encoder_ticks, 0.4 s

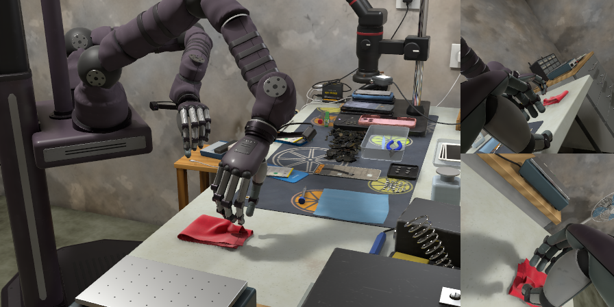R joints 20 44 -55 88 -26 47 100, 231 -790 53, -15 1 -99, -76 -64 11, 30, tips 15 20 139, 21 65 141, 4 64 141, -13 65 136, -28 68 121. L joints -8 90 64 106 24 -12 -107, 225 -434 75, -17 -65 -74, 9 74 -67, 30, tips 15 -20 140, 21 -65 141, 4 -65 141, -13 -65 136, -27 -68 121. Torso joints 429. Camera -153 -1778 564, 32 88 -34, 94 -35 -3
2280,2550,1418,3045,1757,2578,3191,30,15,20,139,21,65,141,4,64,141,-13,65,136,-28,68,121,1961,3069,2781,3249,2316,1908,832,30,15,-20,140,21,-65,141,4,-65,141,-13,-65,136,-27,-68,121,429

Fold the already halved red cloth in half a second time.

2295,2579,1427,3046,1764,2554,3205,29,15,20,139,21,65,140,4,64,141,-13,65,136,-28,68,121,1961,3069,2781,3249,2316,1908,832,30,15,-21,140,21,-65,141,4,-65,141,-13,-65,136,-27,-68,121,429
